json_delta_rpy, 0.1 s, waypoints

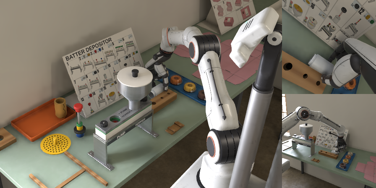R 617 -405 38, -37 2 -93, 93 -8 -37, 27, tips 21 33 176, 21 101 178, 9 62 97, -14 57 87, -30 57 78. Base. Camera -334 1040 1276, 48 -65 -60, -79 -61 3

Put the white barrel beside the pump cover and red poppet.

{"arm": {"position": {"x": 18.5, "y": 9.3, "z": 42.1}, "rotation": {"roll": -1.2, "pitch": -15.7, "yaw": 0.3}, "grip": 0.09, "thumb": {"thumb_x": 0.0, "thumb_y": 3.4, "thumb_z": 0.0}, "index": {"index_x": 0.4, "index_y": -3.0, "index_z": -0.5}, "middle": {"middle_x": 0.0, "middle_y": 0.2, "middle_z": -2.8}, "ring": {"ring_x": -0.1, "ring_y": 1.0, "ring_z": -2.7}, "little": {"little_x": -0.1, "little_y": 0.8, "little_z": -1.9}}, "base": {"forward": 0.4, "left": 0.3, "turn_left": 0.0}}
